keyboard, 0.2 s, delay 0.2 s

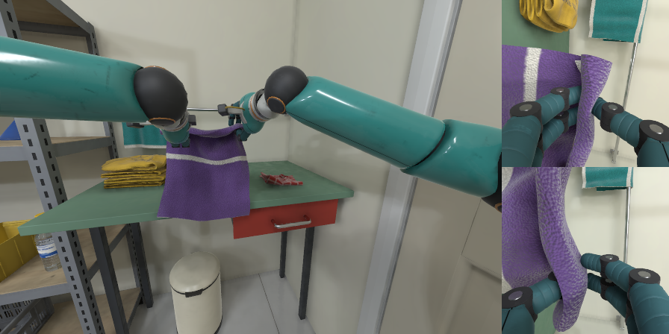R -44 0 504, -44 23 87, -11 -97 20, 0, tips 0 -10 143, 12 4 145, -12 4 145. L -187 19 468, -27 24 93, -7 -97 23, 0, tips 0 11 143, 12 -5 146, -12 -5 145. Base. Head -14 14. Camera 1086, 0 24 97, 100 0 0

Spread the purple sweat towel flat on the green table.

R> a4 f8 w18 k1 L> a4 f7 w17 k1
